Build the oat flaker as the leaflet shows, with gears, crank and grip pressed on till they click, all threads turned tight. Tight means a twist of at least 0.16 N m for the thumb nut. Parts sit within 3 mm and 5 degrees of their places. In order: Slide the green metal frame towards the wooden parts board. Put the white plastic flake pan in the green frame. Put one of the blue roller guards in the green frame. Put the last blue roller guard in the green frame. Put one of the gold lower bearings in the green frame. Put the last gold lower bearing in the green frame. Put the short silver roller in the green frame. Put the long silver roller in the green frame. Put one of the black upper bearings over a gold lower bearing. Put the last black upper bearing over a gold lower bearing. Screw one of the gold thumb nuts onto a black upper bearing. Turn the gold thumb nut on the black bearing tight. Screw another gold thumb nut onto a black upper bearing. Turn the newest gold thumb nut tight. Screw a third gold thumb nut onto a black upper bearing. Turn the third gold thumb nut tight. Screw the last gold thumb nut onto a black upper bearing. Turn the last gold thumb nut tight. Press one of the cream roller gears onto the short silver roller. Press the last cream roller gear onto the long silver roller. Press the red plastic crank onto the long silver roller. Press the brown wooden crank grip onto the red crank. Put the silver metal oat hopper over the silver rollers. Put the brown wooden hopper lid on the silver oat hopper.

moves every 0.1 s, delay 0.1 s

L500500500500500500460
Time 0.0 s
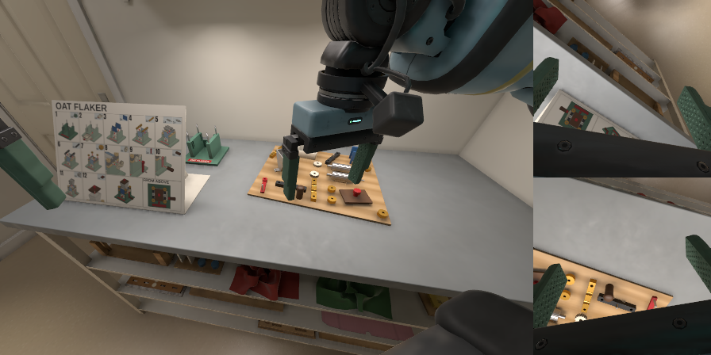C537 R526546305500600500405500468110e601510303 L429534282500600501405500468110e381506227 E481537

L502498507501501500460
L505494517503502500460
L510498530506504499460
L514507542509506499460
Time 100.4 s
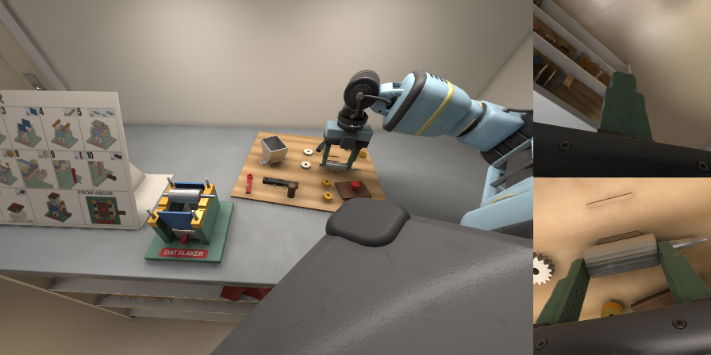C544 R557588356499600499598500481064e622544316 L394536216500600500411500455000e392518147 E458544

R479478488500499500500
R466477481
R457477477500499500500
R451479474500498500500
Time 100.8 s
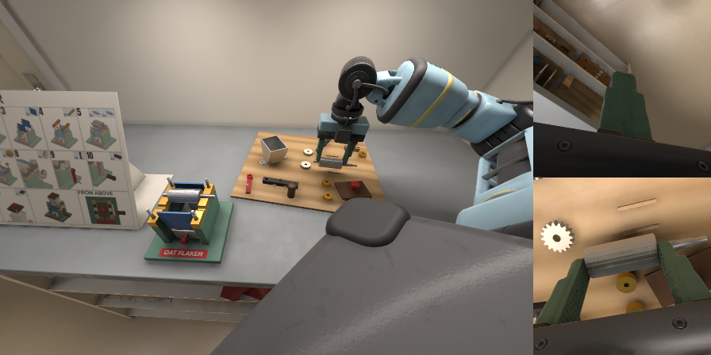C544 R548580351500600499598500482064e617541321 L394536216500600500411500455000e392518147 E458544

R450480473500498500500
R450480473500498501500e460478523
R451479473500497501500
R451479473500497500500
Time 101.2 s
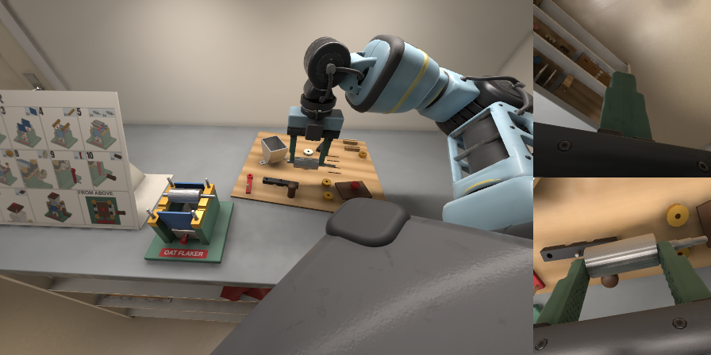C544 R527571339500600499599500485064e602533333 L394536216500600500411500455000e392517147 E458544

R450480473500498500500
R450480473500498501500
R450480472500497501500
R451480473500497500500e446476502
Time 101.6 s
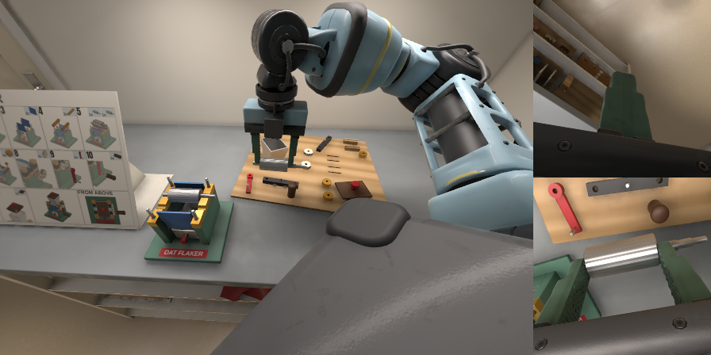C544 R505562327500600500599500489064e579524340 L394536216500600500411500455000e392517147 E458544

R451480473500498500500e446475497
R451480473500498500500
R450485472500498501500
R451493472500498501500
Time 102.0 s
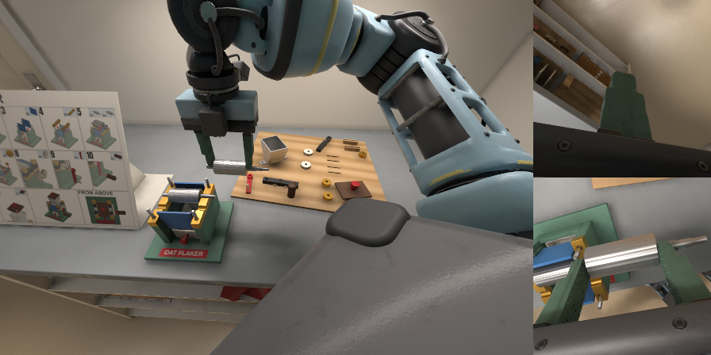C544 R483554316501600500600499492064e555514339 L394536216500600500411500455000e392517147 E458544

R457507476500498500500
R465520481500498500500
R477523488
R488518494
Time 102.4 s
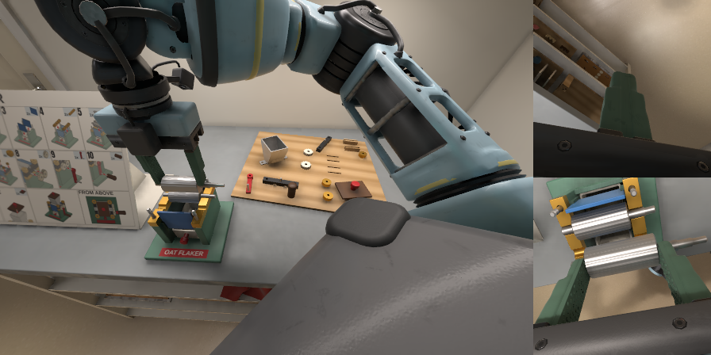C544 R464557305501600500600499495064e534513335 L394536216500600500411500455000e392518147 E458544

R496509498
hold
hold
hold
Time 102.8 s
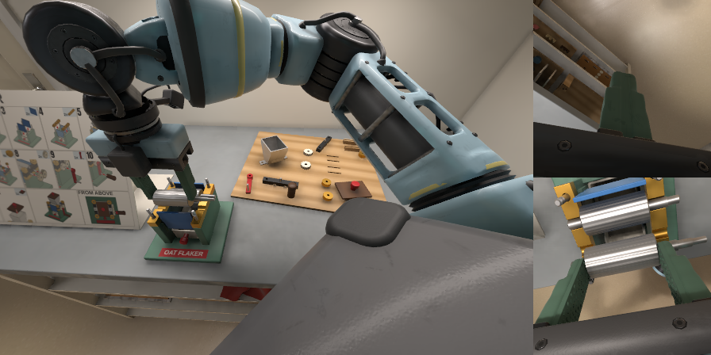C544 R461562303500600500600500495064e531515334 L394536216500600500411500455000e392518147 E458544

hold
R501499501
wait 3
R500505500
R500511500
